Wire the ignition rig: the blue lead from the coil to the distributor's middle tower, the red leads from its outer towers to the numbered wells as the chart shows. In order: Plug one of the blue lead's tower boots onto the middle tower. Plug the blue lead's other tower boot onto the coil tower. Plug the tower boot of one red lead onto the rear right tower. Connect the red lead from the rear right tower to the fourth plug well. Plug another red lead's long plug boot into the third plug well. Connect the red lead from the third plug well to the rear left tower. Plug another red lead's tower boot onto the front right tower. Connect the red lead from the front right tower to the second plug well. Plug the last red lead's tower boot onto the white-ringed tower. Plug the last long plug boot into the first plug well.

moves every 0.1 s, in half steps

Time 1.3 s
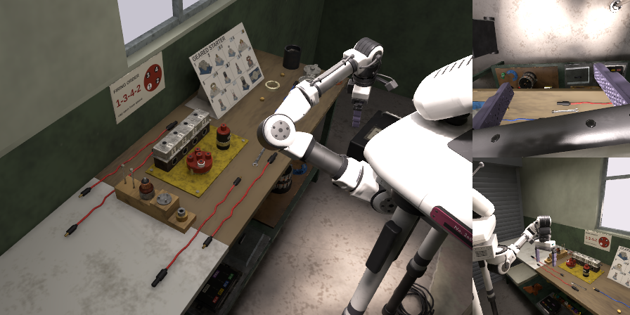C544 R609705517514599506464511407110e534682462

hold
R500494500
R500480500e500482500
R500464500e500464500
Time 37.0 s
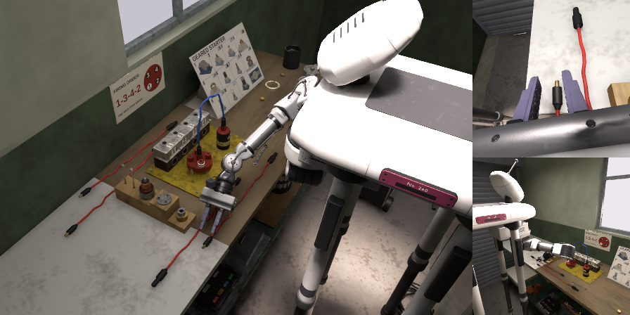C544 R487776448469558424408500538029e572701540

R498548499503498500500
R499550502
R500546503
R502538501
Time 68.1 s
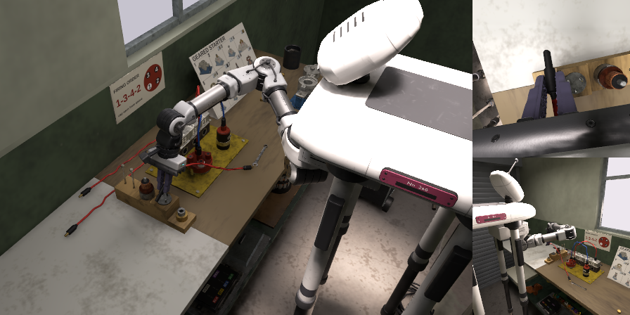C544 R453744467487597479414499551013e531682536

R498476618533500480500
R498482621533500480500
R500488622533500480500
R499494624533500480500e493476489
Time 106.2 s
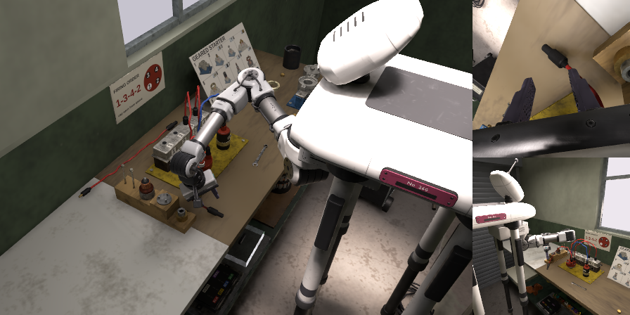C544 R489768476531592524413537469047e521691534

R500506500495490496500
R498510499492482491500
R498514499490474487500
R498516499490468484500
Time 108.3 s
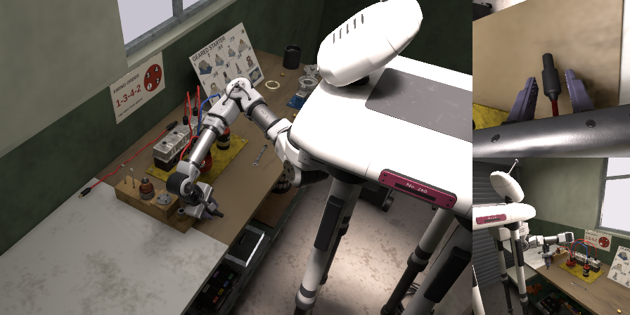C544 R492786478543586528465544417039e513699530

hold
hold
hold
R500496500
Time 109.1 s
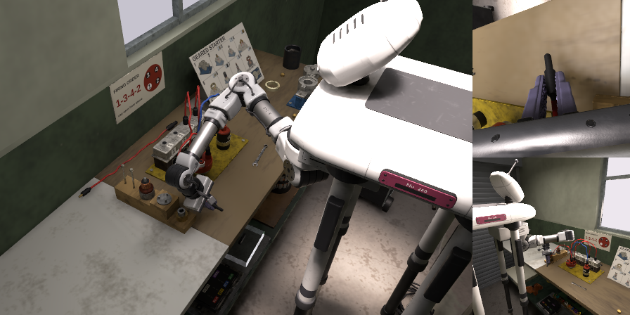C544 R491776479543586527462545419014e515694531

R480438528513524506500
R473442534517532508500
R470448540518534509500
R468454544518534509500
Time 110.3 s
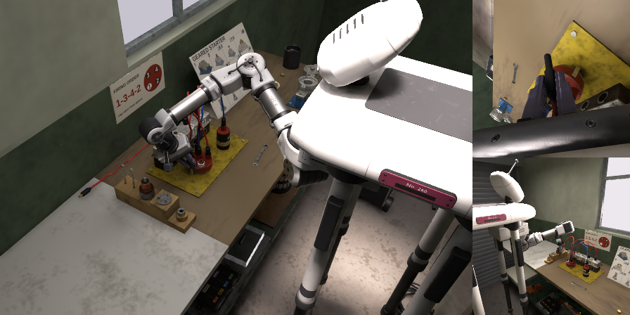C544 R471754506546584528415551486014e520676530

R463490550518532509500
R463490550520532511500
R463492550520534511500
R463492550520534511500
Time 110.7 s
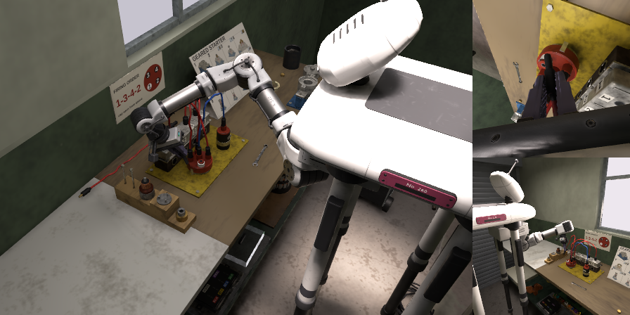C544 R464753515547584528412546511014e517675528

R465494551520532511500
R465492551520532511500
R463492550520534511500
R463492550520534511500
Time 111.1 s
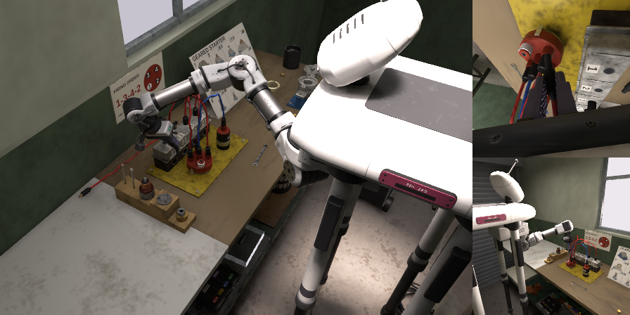C544 R455751526548583527416535541014e513676526

R464494548520532511500
R466492549521532509500
R466492549521532509500
R469490549520532511500
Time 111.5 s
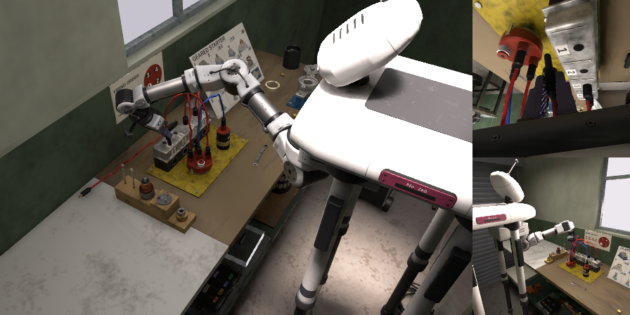C544 R448750536549583528426522564014e507678523

R475490551520532511500
R479490552520532511500
R488494554520532511500
R501500554520528511500
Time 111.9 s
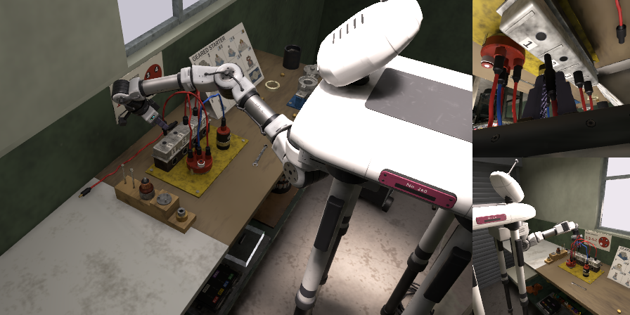C544 R444748546549583528441508580014e503680521

R519506553515522507500
R533510549509514505500
R537514540
R534512527
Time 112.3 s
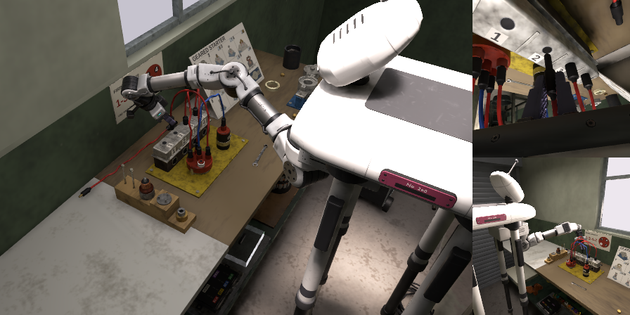C544 R450750557549582528450500587014e507681524

R521508512
hold
hold
R500500500
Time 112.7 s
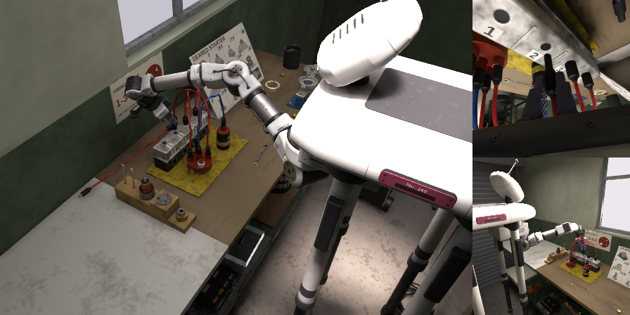C544 R452751558549582528450500587014e510680525

hold
R502504501
R500514500
R501520498
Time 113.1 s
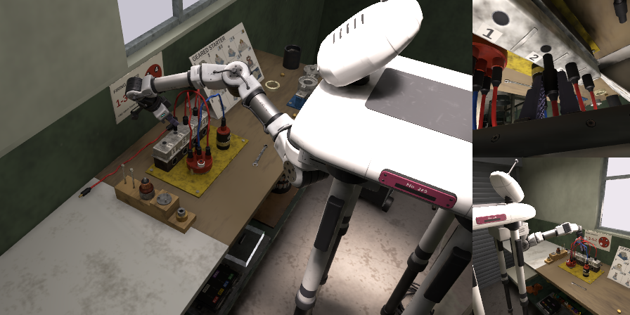C544 R452753558549582528450500587019e510681526

R500520500
R502518501
R500516500
R500516500
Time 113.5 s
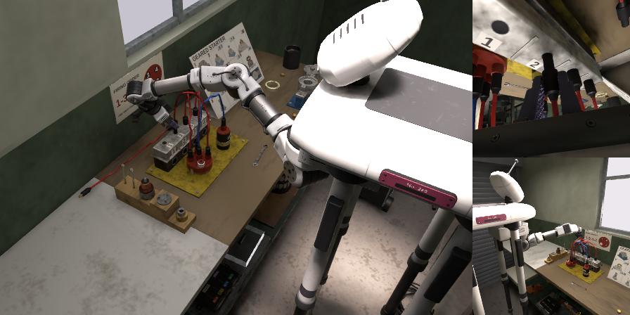C544 R452756558549582529450500587020e509683526

R500522500499500502500
R502528501
R503528502502500501500
R503518500503500500500
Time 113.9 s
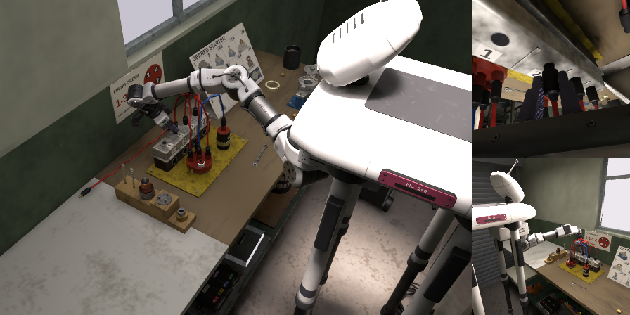C544 R452760558548583528450500587020e509685526

R502518501502500497500
R502524501499500494500
R503528502495500496500
R505528504493500502500
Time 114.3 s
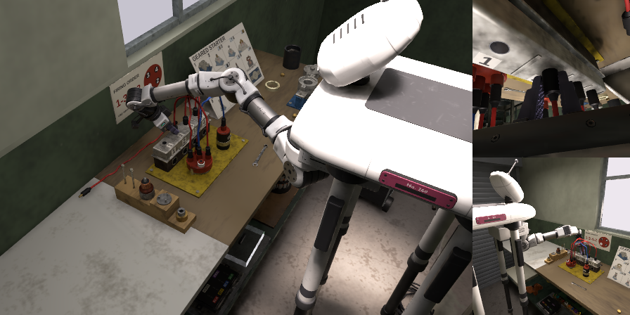C544 R452762558550582528450501587020e507687526

R508524503496500505500
R506524502501500506500
R506524502503502502500
R506524502503502500500
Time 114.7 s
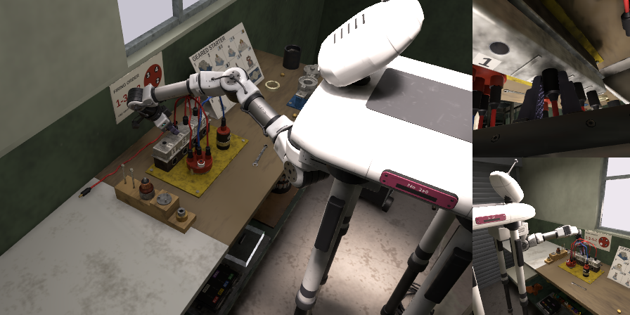C544 R452762558549582529450500586020e508687526

R506524502501502498500
R505524504500500497500
R505524504496500499500
R505518504
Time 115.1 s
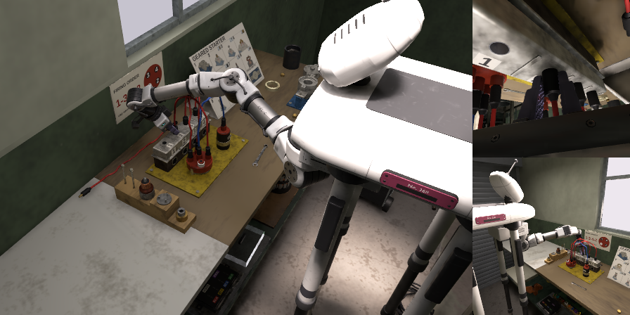C544 R452762558549582528450501586020e507687526

R503508502499502502500
R504502501
R504498501
hold
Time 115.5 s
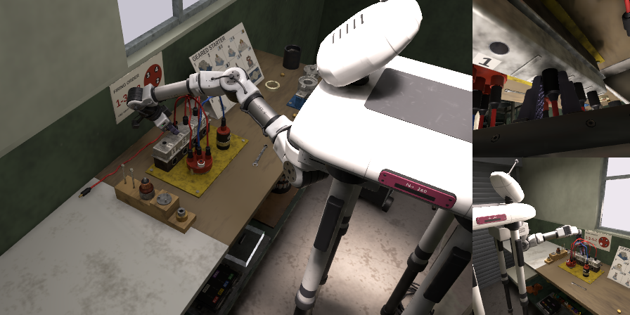C544 R452762558549583528450500587020e508687526

hold
R503498502500500500510
hold
hold
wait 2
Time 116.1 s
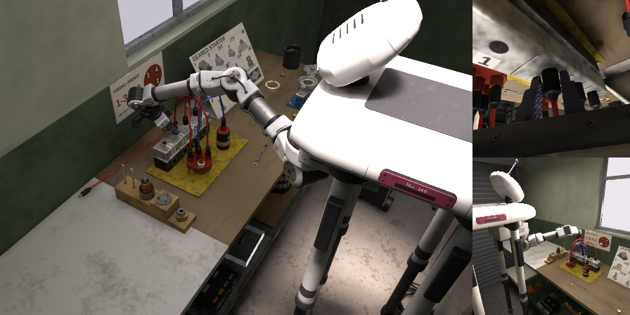C544 R452762558549583528450500587031e509687526

hold
R494488495
R483470489
R468452480
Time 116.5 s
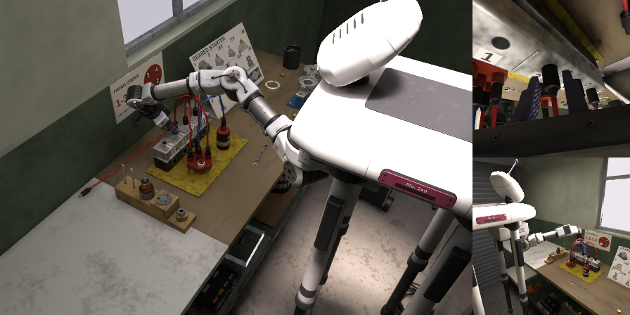C544 R451760557549583528450500587030e508685526

R456438472502500501500
R449438462508506506520
R448450456516516515500
R446468449524526524500
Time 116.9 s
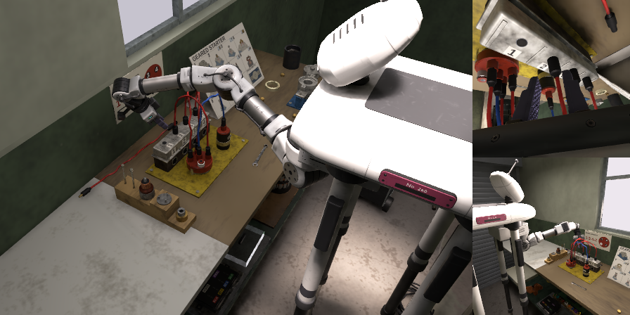C544 R441748549546583530455493589030e502681520

R439478444529532531500
R434486438531536535500
R434490438531536538500
R437496437530538539500
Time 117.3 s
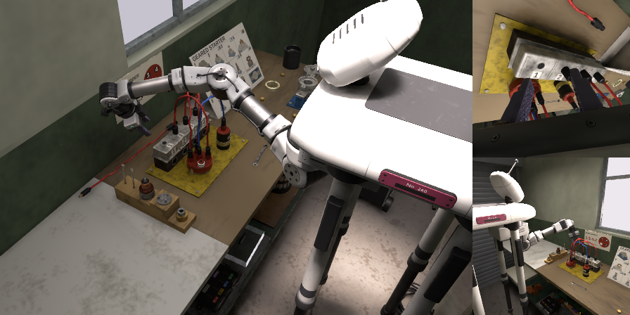C544 R428744537534586539482466592050e497677515

R436500439526538541500
R433506439525538543500
R434508442522538543500
R434514442521538545500
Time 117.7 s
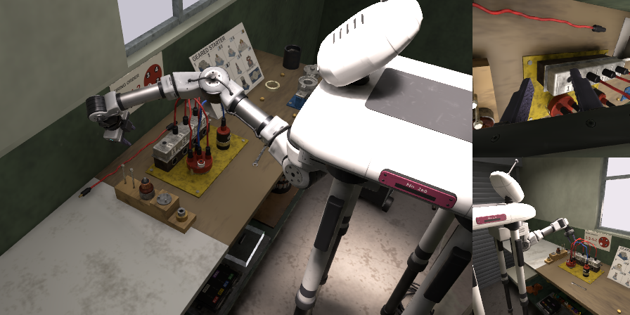C544 R415745524520586547520450584050e491677508

R435518446520536546500
R435526446517536546500
R436530449513536548500
R436538452511536550500
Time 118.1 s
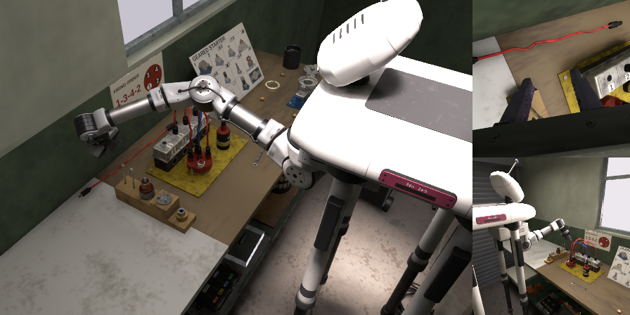C544 R401750513506584554557453567050e484680501

R438548456510536549500
R441558458507534549500
R443566462506534551500
R448566469504530549500
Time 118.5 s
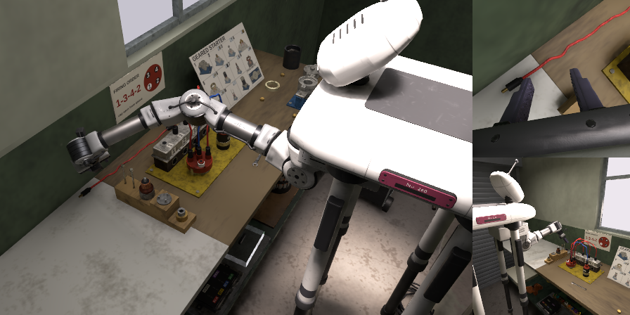C544 R389761504491580559585475546050e478688494

R457560476502526542500
R468548485501520534500
R477536490500514523500
R487522494500508513500
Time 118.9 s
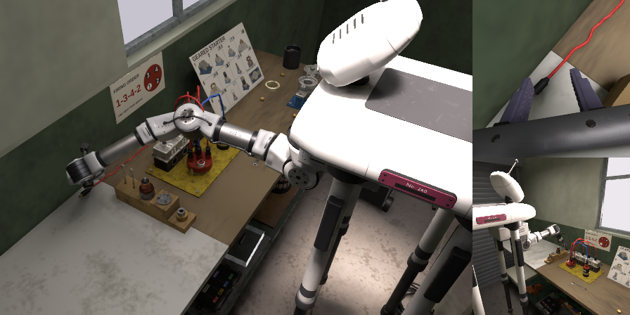C544 R382772501481576562595497532050e474696489

hold
hold
hold
hold
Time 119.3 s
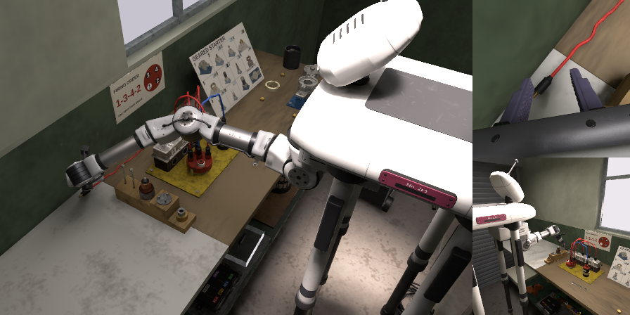C544 R381773500480576563595499531050e474697488

R498516512500500500476
R494532523
R494544531499498502500
R491544531
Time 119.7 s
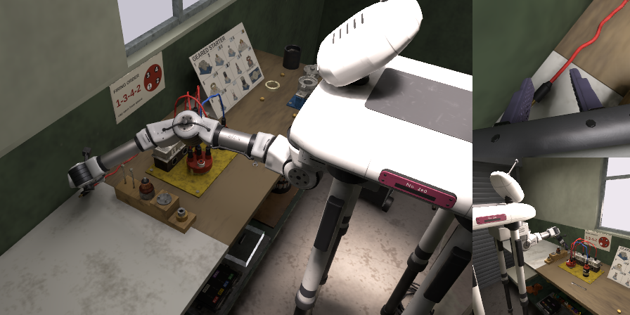C544 R380780505480576562595500531042e474701488

R494544526
R495542519
R498536512
R499528507
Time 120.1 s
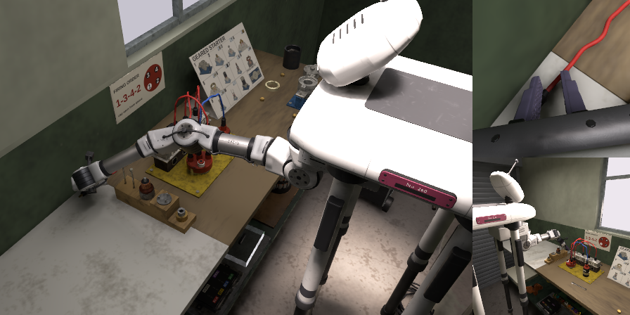C544 R379788509479576562595500531026e474708487

R499520502
R498518499
R500512500
hold
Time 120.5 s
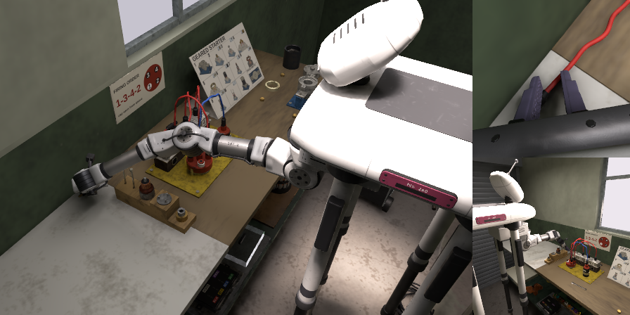C544 R379790509479575562595501531027e473710486

hold
R501508498500500497473
hold
hold
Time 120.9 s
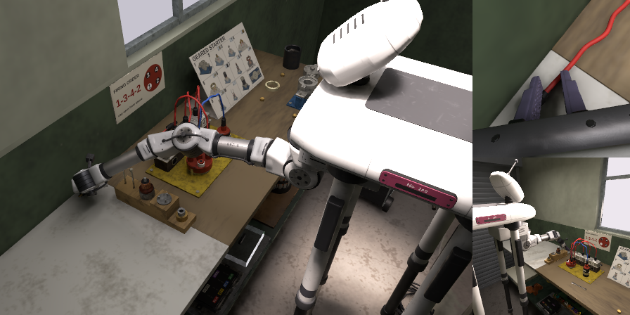C544 R379790509479575562595501531027e473711485

hold
R501502498500500500500
hold
R500498500
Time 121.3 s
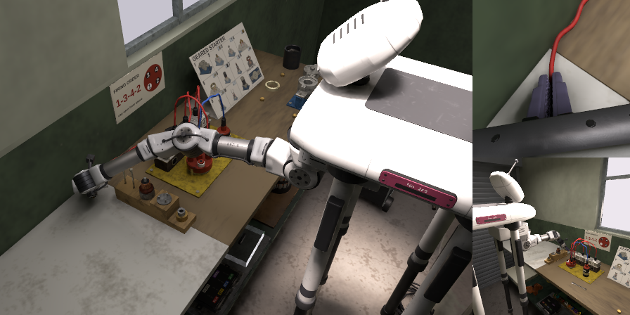C544 R379790509479575562595500531006e473711485

R502480497500498500500
R506458487
R507446465503492502500
R511450437506486502500
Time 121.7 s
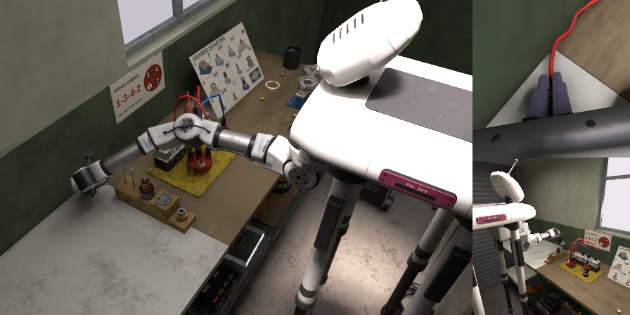C544 R380782504476574562594501535006e474704489

R513472416509482502500
R510492403508482503500
R499504405506488502500
R484502421
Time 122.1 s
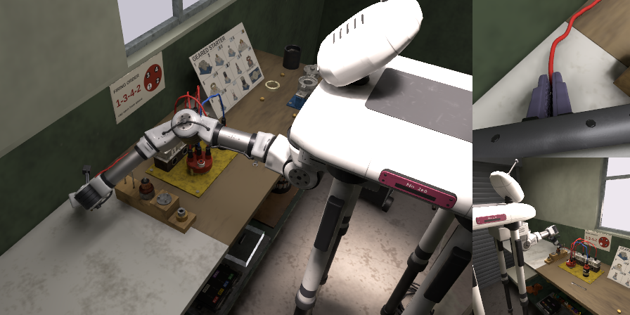C544 R382780487468571563590501544006e473698486

R468498444500506500500
R461492466497512500500
R471492472497514500500
R489494466496514499500
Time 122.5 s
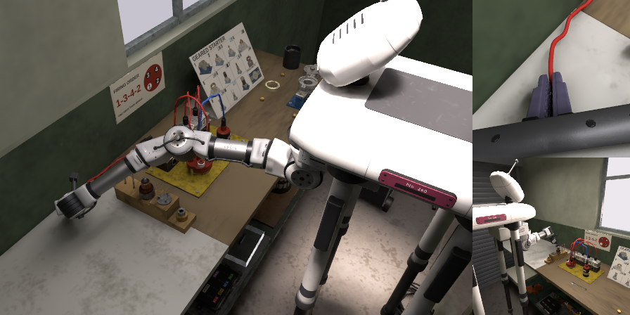C544 R375779478473572564593501538006e469704473

R503492454492514497500
R514490447490514497500
R517514447491510498500
R514542453494506498500
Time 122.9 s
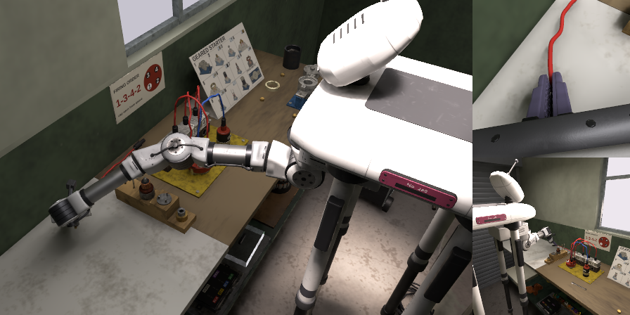C544 R378780466481576562596501529006e467705466

R509556469
R504546482
R502526494
hold
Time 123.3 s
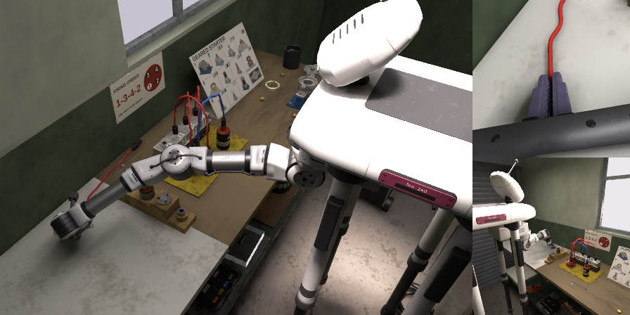C544 R379788463482577562596500528006e467711461

hold
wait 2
R500500500500500500530
hold
hold
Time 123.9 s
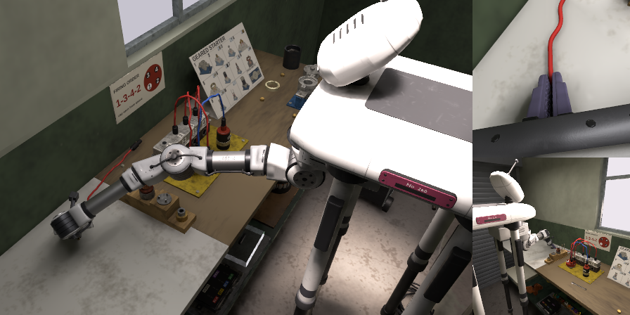C544 R379788463482577561596500528006e467711461

hold
hold
hold
hold
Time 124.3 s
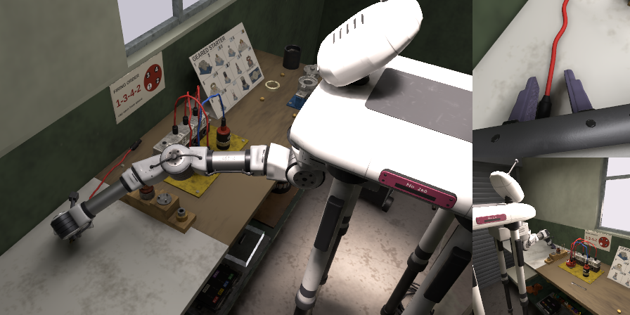C544 R379788463482577561596500528036e467711461

hold
R500494500
R500478497
R501460496
R502446494
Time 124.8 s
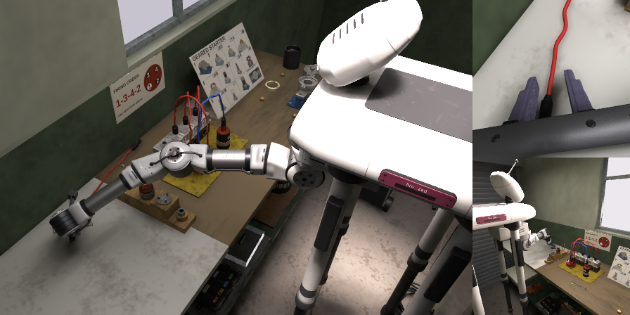C544 R379784463482577561596500528036e467708463

R503440492
R502436491
R502438491
R503450492
